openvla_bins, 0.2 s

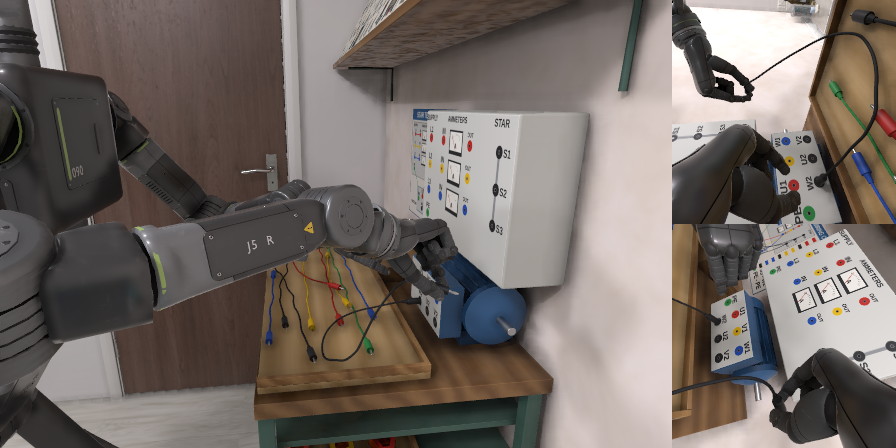R 146 88 590, 59 77 24, 43 -55 71, 1, tips 15 36 125, 16 59 125, 7 45 63, -10 43 56, -22 42 51. L 84 85 802, 77 55 32, -30 -12 95, 10, tips 15 -29 125, 15 -65 126, 7 -44 72, -10 -40 65, -22 -39 59. Base. Camera 418, -1 -96 -28

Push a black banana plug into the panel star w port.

121 108 132 122 106 114 0 128 128 128 128 128 128 128 128 128 128 128 128 128 128 128 131 110 127 141 110 110 28 128 128 128 128 128 128 128 128 129 128 128 128 128 128 128 128 128 128
